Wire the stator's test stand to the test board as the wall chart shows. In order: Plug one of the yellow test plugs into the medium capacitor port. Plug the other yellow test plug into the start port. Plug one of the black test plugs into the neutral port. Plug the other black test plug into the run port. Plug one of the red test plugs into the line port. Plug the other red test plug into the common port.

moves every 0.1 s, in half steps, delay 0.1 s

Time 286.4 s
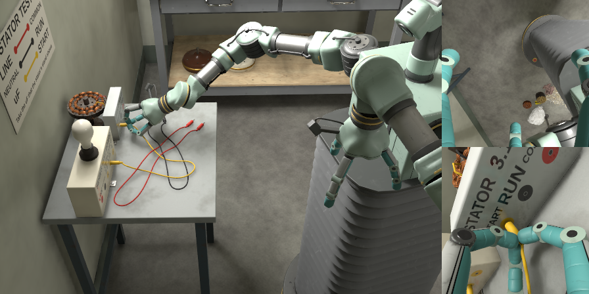C543 R414778576414550501550586499002t500496630i511506633m490505632e521715602 L560683422500600500472500596142t500582647i571459647m429459647e594653368

hold
Rt500501500i492497496m508497496
R504498500t500502499i491497495m508497495
Ri491497494m509497494
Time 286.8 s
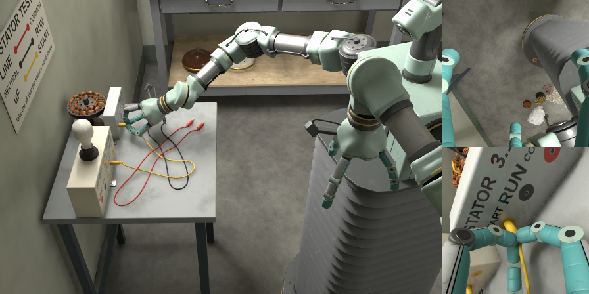C543 R414778576414552502552586499002t500494631i510504633m490503633e521714603 L559683422501600500472500596142t500582647i571459647m429459647e594653368

R504498500i492497495m508497495
R508496502500500504500i493498495
R510496502
Ri492498495
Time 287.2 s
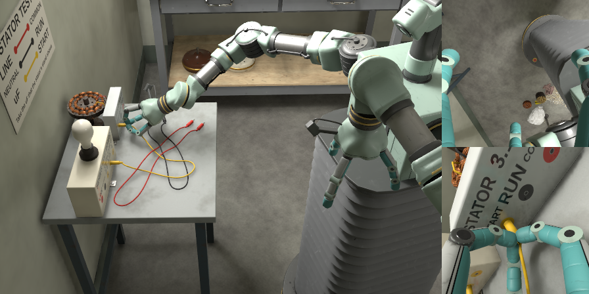C543 R415778576414551502551586499002t500494631i510504633m490503633e522715603 L559683422501600500472500596142t500582647i571459647m429459647e594653368

Ri492497495m509497495
Rt500503498i491497494m510497494
Rm510497493
Rt500504498i490497493
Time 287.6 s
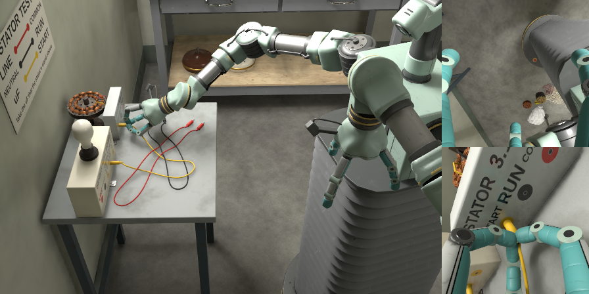C543 R415778576414550502550586499002t500494631i510503633m490503634e522715604 L559683422501600500472500596142t500582647i571459647m429459647e594653368

hold
Rt500501498i493498494m508498494
R504496500t500494500i500502497m501503497
Rt500488501i506506499m494506498
Rt500488502i508507500m493508499
Rm493508499
R506496498m495507500
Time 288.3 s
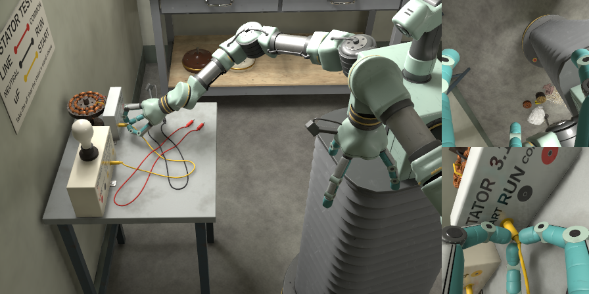C543 R415778577414550502550586499019t500482632i515509632m484507632e522715604 L559683422501600500472500596142t500582647i571459647m429459647e594653368

Rm497505500
Rt500499500
Rm500501500
Rm502498500
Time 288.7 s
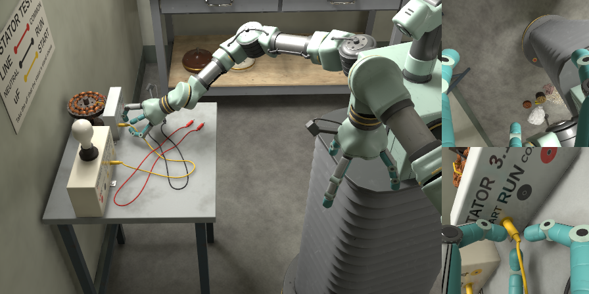C543 R415778577414550502550586499026t500480633i517510633m481512632e522715604 L559683422501600500472500596142t500582647i571459647m429459647e594653368

hold
hold
Rm501498500
R504494500
Rm501499500
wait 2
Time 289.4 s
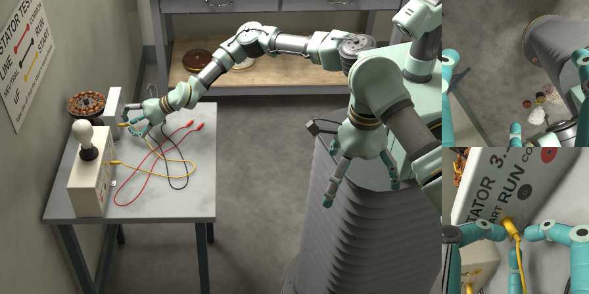C543 R416778576414550502550586499025t500480633i517510633m482510633e522715604 L559683422501600500472500596142t500582647i571459647m429459647e594653368

R510486500500500496500m501499500
R520476499500500490500m502499500
R532456501501500478500
R542442499499502468500
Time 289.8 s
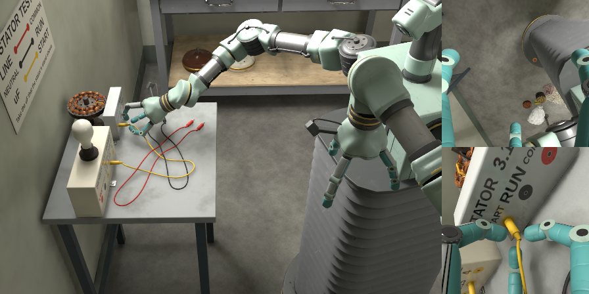C543 R417776577416554502554584499025t500480633i517510633m482510634e523711605 L559683422501600500472500596142t500582647i571459647m429459647e594653368

R542442501497514470500
R538458501493528476500m500500499
R538472499491548480500
R540480501491564482500
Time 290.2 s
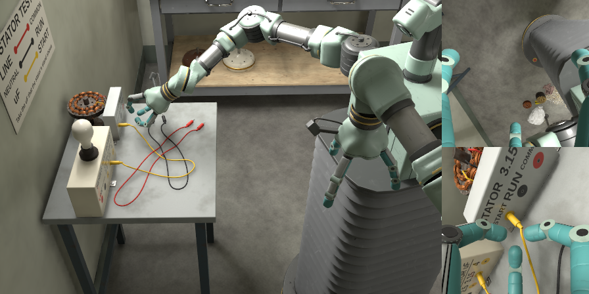C543 R424769577425566510565576489024t500480633i517510633m484509632e523702607 L560683422501600500472500596142t500582647i571459647m429459647e594653368

R546484503489574482500
R552490506489580482500
R554500510489582482500e460490447
R550510512491582482500e458492439
